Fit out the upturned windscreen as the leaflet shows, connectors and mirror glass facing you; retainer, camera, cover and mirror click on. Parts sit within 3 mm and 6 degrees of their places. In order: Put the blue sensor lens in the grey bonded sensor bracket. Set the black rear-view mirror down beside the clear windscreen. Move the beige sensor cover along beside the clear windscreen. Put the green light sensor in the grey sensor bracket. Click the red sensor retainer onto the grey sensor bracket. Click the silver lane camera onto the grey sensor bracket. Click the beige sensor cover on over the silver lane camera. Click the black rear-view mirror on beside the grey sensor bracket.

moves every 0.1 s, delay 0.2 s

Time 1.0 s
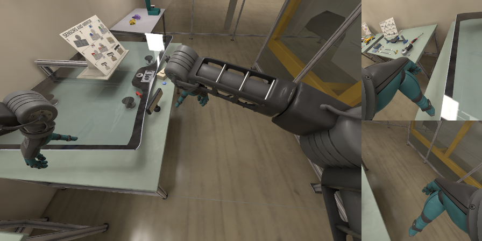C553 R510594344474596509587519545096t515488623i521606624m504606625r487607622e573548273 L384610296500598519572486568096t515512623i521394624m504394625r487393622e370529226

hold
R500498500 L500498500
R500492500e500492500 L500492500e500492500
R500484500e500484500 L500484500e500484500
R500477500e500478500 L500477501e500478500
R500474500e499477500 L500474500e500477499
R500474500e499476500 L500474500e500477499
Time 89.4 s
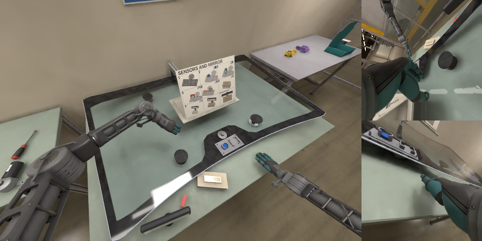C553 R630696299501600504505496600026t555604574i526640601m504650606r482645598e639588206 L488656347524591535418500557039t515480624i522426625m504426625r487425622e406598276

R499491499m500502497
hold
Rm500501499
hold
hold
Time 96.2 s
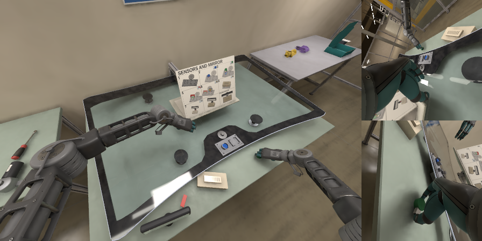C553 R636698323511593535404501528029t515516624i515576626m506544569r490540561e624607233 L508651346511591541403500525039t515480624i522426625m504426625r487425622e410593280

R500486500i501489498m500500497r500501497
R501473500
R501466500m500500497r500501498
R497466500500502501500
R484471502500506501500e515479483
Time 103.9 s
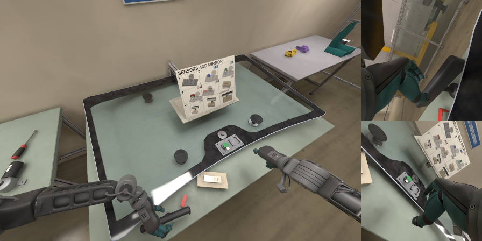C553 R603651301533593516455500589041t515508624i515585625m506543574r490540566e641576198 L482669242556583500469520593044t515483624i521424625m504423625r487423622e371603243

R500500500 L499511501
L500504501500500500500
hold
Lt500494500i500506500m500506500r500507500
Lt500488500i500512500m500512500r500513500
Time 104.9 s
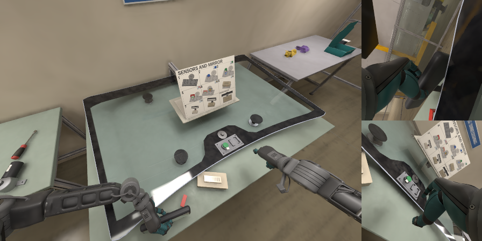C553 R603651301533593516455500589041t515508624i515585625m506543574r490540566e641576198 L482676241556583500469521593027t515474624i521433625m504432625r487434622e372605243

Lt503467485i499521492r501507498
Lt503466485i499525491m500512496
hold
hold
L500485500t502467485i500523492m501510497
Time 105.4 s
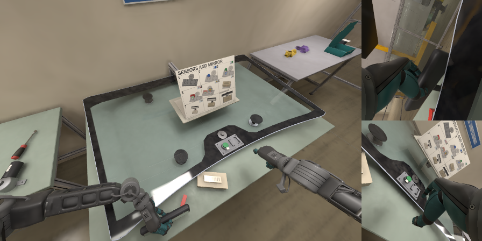C553 R603651301533593516455500589041t515508624i515585625m506543574r490540566e641576198 L482676241555583500469520593021t516470623i520433625m504434624r487435621e372605243

L500470499t502468486i500522492
L500463500t501469487m501509497
L499465498500501500500t500470488i500520493m501508497r500504499
L496471491500506500500t500471488
L491481484500512499500t499472489i500519494
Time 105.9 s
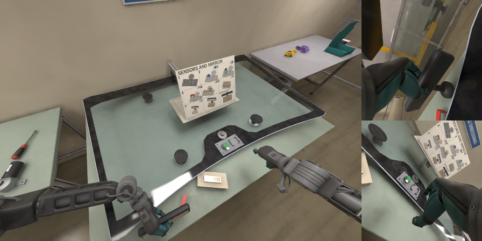C553 R603651301533593516455500589041t515508624i515585625m506543574r490540566e641576198 L482664241555583500469520593022t517471623i520433625m504434625r488436621e369600242

L491500482500513499500
L493517486500510500500t499473489m500507497e504505504
L496525492499506500500i499518494
L498525498
L499525500t499474490i499517494
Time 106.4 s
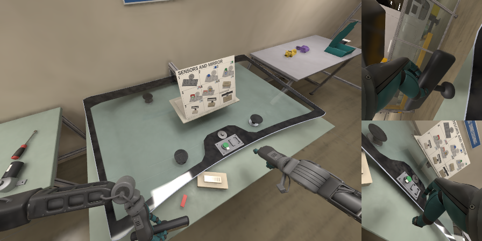C553 R603651301533593516455500589041t515508624i515585625m506543574r490540566e641576198 L479663234555583491486520597022t516471624i521434625m504434625r487435622e370600243

L500524500
L500519500
L500513500
L500506500
hold
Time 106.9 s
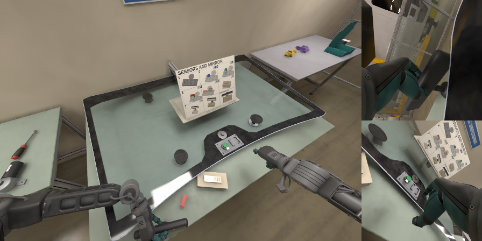C553 R603651301533593516455500589041t515508624i515585625m506543574r490540566e641576198 L478675234555583489487521597022t516471624i521434625m504434625r487435622e372605244

hold
hold
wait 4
R481505492497505505500t500495500i500505500 L500501501t499485495i500510497m500504498r500502499
R462511484495510511500 L500499501t500499500i500501500m500501500r500501500
R453514480495511514500 L499489500t500502500i500498500m500498500r500498500
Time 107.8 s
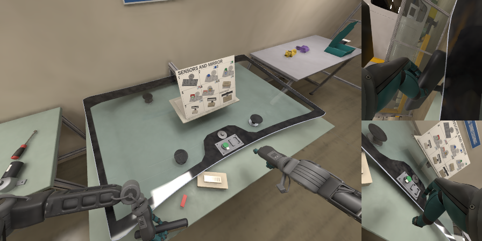C553 R600651300531594514457500590042t515508624i515586625m506543574r490540566e641576199 L479676234555583490487521597022t516471623i521434625m504434624r487435622e372605244

R454515480495512514500 L500478501t500503500i500496500m500496500r500496500
R454516480495512514500 L503473510501497500500t499509500i500491500m500490500r500493500
R454517480496512514500 L506477521501493501500t499514500i500488500m500489500r500487500
R454517480497512514500e496516515 L510486534501489502500t499510500i500492500
R454517480497511515500e495516516 L514494544502487502500
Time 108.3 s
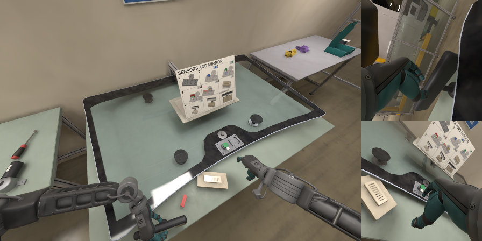C553 R574660289508600502478500598048t515504624i515590625m506543574r490540566e640584205 L479666238555583493482520596042t515481624i521424625m504425625r487427622e371601244

R455517480498511515500 L515498549503485502500
R455519479498512515500 L515499549502485502500m500499501
R454519478499512515500 L514500548502485502500
R454520479500512515500 L515500549502485502500
R455520479501512515500 L515500549502484502500e513500516
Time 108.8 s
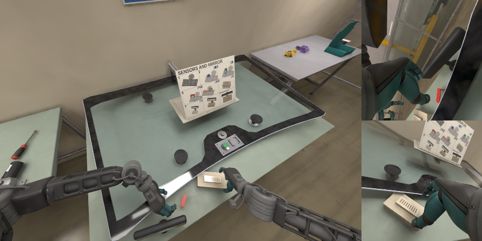C553 R549669278481598500499500600048t515504624i515590625m506543574r490540566e636596213 L487665263550586510457515589051t515486624i521421625m504420625r487420622e375602250

R455521479501512515500 L514501549502484502500
R454522478502512515500 L514501549502485503500
R454522478503512515500e474544497 L515501548501485503500
R455522478503512515500 L515502548501485503500
R457522480503511514500 L515503549502485502500
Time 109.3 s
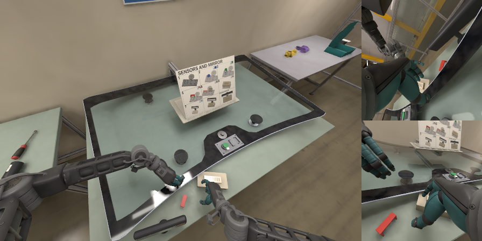C553 R524681267456589510521499598048t515504624i515590625m506543574r490540566e625618213 L495665290541588525433510574051t515486624i521421625m504420626r487420622e384603260

R465519483503509511500 L515503549502485502500
R475513488503506507500 L515503549501485503500
R488506494502503504500 L516503550500484503500
R497502499 L516504550500485503500
L516505549501485503500
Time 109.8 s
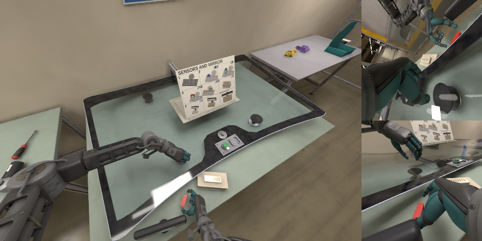C553 R507688259444580521535500594048t515504624i515590625m506543574r490540566e613633208 L502667317528589535415506553051t515486624i521421625m504420626r487420622e396604269

L516505549501485503500
L515506549500485503500
L514506546500486503500
L509504529500491502500
hold
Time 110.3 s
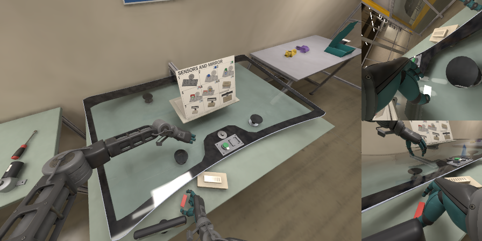C553 R507688260443580522535499594048t515504624i515590625m506543574r490540566e613633208 L510670343513591540404501528051t515486624i521421625m504420626r487420622e415603278

R499500499
hold
hold
hold
L500500500
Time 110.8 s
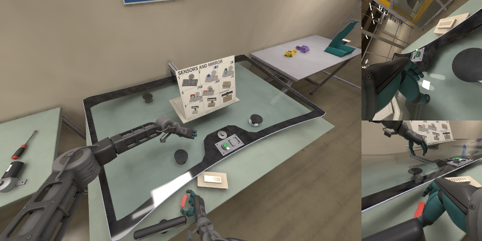C553 R507688259443580521535500594048t515504624i515590625m506543574r490540566e613633208 L511670346511591541403500526051t515486624i521421625m504420626r487420622e417603278

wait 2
R499510501e497502504
R498518502
R498519502
R499514500
R500508500
